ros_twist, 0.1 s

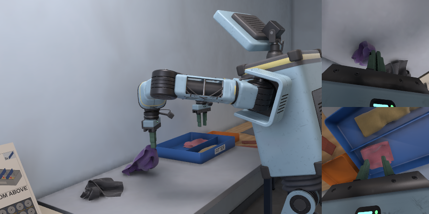R 573 -286 142, -1 0 -100, 19 98 0, 35. L 495 272 154, 0 -1 -100, -35 94 -1, 2. Base. Camera -447 1433 534, 60 -79 -14, -80 -60 -5

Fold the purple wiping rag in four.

right_twist: {linear: {x: 0.000, y: 0.000, z: 0.000}, angular: {x: 0.00, y: 0.00, z: 0.00}}
right_gripper: {position: 0.035}
left_twist: {linear: {x: -0.042, y: 0.067, z: 0.158}, angular: {x: 0.03, y: -0.02, z: 0.00}}
left_gripper: {position: 0.000}
cmd_vel: {linear: {x: 0.000, y: 0.000}, angular: {z: 0.00}}
